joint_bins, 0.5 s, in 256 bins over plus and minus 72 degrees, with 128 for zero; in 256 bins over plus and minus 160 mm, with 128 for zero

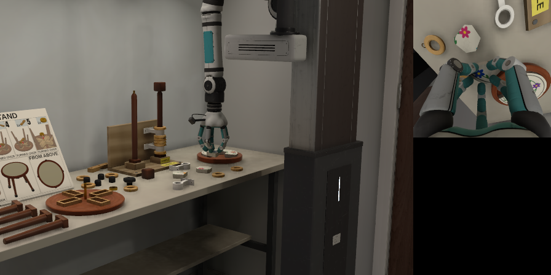R joints 0 66 119 -3 -4 74, 407 2 832, 0 0 -100, 32 -95 0, 34, tips 0 -24 146, 27 -10 146, 14 18 146, -17 21 146, -27 -6 146. Torso joints 912. Camera -1083 1571 1260, 69 -70 -17, -71 -70 1

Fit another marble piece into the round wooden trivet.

152 129 117 146 138 159 30 128 128 128 128 128 128 128 128 128 128 128 128 128 128 128 128
